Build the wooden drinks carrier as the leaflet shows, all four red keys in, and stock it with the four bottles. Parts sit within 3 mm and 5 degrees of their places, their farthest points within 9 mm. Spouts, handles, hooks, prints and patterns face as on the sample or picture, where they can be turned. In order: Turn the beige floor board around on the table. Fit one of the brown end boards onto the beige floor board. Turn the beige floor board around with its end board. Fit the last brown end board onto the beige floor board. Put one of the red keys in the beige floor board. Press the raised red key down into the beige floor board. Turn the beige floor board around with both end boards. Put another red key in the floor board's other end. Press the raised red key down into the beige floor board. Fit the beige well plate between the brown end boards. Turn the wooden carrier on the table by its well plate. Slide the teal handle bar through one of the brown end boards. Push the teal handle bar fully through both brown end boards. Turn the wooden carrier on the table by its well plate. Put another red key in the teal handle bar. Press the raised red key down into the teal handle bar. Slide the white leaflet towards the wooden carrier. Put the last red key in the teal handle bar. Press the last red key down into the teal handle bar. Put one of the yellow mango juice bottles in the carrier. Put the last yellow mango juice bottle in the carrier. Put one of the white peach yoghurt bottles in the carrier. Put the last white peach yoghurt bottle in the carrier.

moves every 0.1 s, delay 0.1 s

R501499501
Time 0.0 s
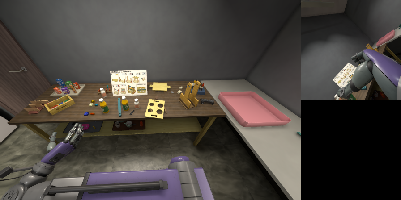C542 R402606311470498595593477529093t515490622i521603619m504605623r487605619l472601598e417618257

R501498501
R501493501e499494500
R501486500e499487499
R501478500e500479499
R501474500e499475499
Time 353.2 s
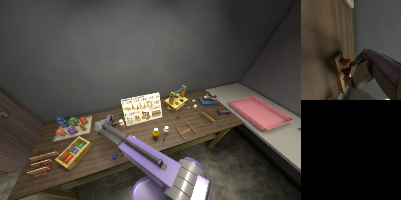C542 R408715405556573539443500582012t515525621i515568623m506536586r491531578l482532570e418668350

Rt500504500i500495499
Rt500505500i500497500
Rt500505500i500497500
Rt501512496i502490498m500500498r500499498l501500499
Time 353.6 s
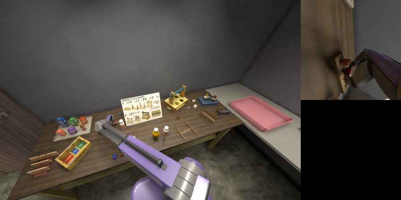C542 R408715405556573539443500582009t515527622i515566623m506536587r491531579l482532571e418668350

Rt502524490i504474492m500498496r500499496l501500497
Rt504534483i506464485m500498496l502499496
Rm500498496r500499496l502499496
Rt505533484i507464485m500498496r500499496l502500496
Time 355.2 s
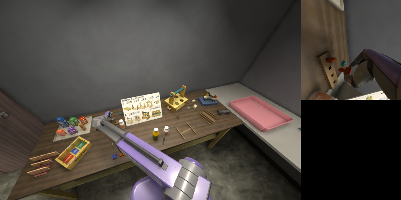C542 R408701404555573539443499582003t515531621i515564623m507532571r492528565l483531556e419656349

R501499500
hold
R501497499
R502486500
R504472500
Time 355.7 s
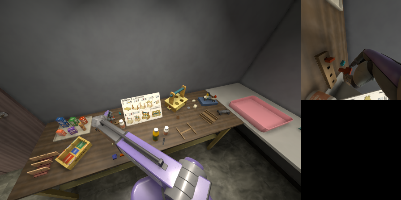C542 R408700404556573539443500582003t515531621i515564623m507532570r492528565l483531556e419655349

R508457502
R513449503
R521446506
R528447508
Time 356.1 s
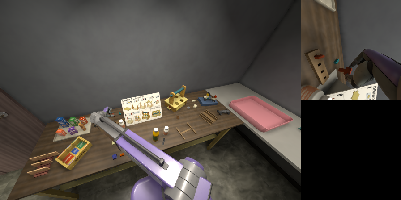C542 R411686405555573539443500582003t515531621i515564623m507532570r492528565l483531556e421643350

R536453510501499499500
R542459511
R548466513
R552471515
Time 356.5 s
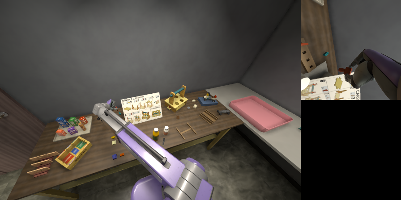C542 R423667409555573540442499581003t515531621i515564623m507532570r492528565l483531556e433627352

R553476516501499499500
R555480516
R556485516
R557488517
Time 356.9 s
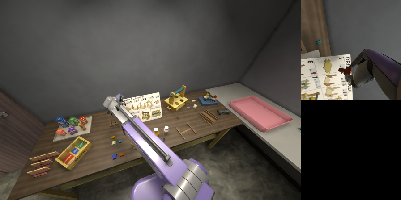C542 R443657415555572541441499581003t515531621i515564623m507532570r492528565l483531556e452619355

R558490518501499500500
R558491517
R558493517501499499500
R557495517
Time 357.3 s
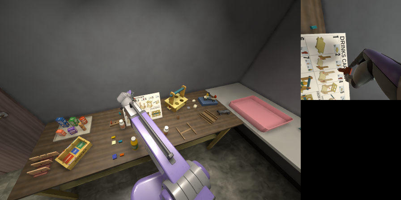C542 R465654422555572542440499580003t515531621i515564623m507532570r492528565l483531556e471617360

R557496518501499499500
R558496518
R558496517
R558497517501499500500
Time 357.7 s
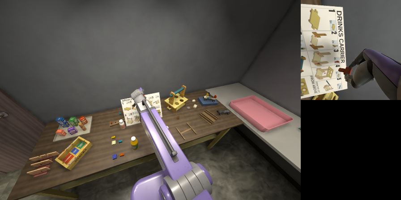C542 R488652429555571543439499579003t515531621i515564623m507532570r492528565l483531556e490616364

R557497518
R558497518
R557497519500499499500
R557497518
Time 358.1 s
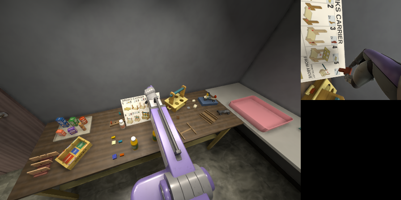C542 R510651437554571544438498579003t515531621i515564623m507532570r492528565l483531556e508615370

R557496519501499499500
R557495518
R557494519
R554494519
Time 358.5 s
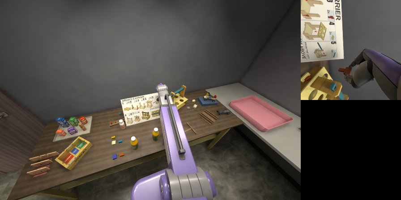C542 R532650444554571545437499578003t515531621i515564623m507532570r492528565l483531556e526614377

R545503518
R535513516
R523520512
R514518509501499500500
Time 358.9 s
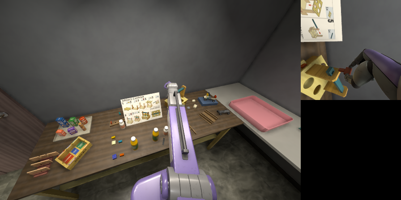C542 R550651452554571545437499578003t515531621i515564623m507532570r492528565l483531556e541615384

R507512504t505532484r500501498
hold
hold
hold
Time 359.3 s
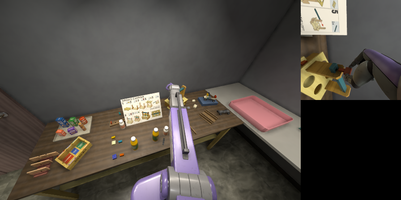C542 R554656454554570546436498577003t516531621i515564623m507532570r492529564l483531556e544620386

hold
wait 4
R499499499
hold
hold
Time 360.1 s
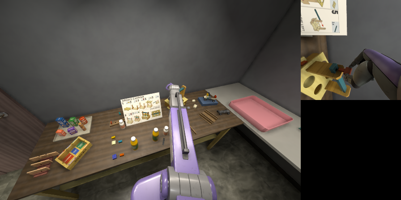C542 R553656454554570546436498577003t516531621i515564622m507532570r492529564l483531556e544620386

hold
R501490500
R501479501
R503468504
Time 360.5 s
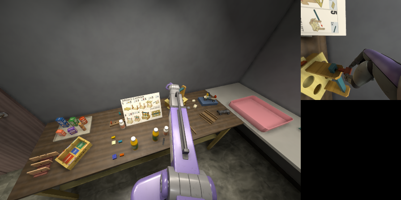C542 R553654454554570546436498577003t516531621i515564622m507532570r492529564l483531556e544619386

R506466509499500500500
R512480518498500501500
R516499525498500502500
R515507525
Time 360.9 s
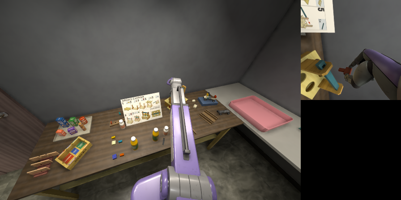C542 R556645459553572545436499577003t516531621i515564622m507532570r492529564l483531556e546609391

R512505519499500501500
R506501509
hold
hold
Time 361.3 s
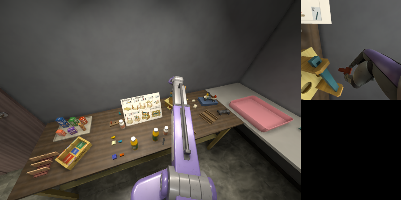C542 R560647466552573544436499577003t516531621i515564622m507532570r492529564l483531556e551610399

hold
B500496500
B501483500
R501499500 B502467500
B503456500
